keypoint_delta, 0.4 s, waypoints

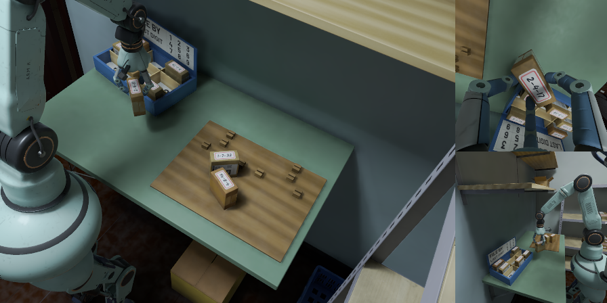R -211 860 936, 1 100 0, -75 1 66, 47, tips 0 -31 145, 30 17 147, -26 13 146. Base. Camera 1047, 6 78 63, 100 -8 0

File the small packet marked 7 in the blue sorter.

R441496580492500519504499485t500504499i489494496m507498498 B500500500
